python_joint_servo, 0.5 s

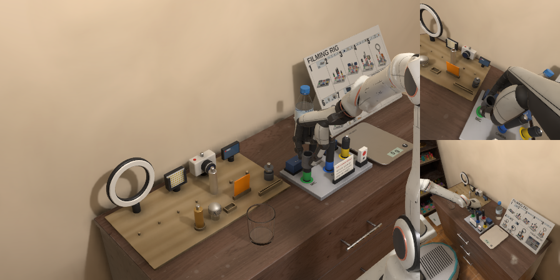R joints 34 9 120 43 44 -82, 557 -170 905, 1 21 -98, 100 1 1, 14, tips 26 41 177, 22 89 177, 9 65 89, -14 61 80, -31 59 72. Torso joints 442. Base. Camera -320 829 1862, 67 -49 -55, -62 -78 -7
arm.servo_j([0.600, 0.151, 2.086, 0.742, 0.760, -1.436])
arm.gripper.move(0.014)
arm.move_thumb(0.026, 0.041, 0.177)
arm.move_index(0.022, 0.089, 0.177)
arm.move_middle(0.009, 0.065, 0.089)
arm.move_ring(-0.014, 0.061, 0.080)
arm.move_little(-0.031, 0.059, 0.072)
torso.move(0.442)
base.move(0.000, 0.000, 0.000)

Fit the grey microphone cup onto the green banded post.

arm.servo_j([0.601, 0.143, 2.083, 0.714, 0.765, -1.415])
arm.gripper.move(0.000)
arm.move_thumb(0.026, 0.063, 0.170)
arm.move_index(0.025, 0.070, 0.170)
arm.move_ring(-0.014, 0.062, 0.079)
arm.move_little(-0.030, 0.059, 0.073)
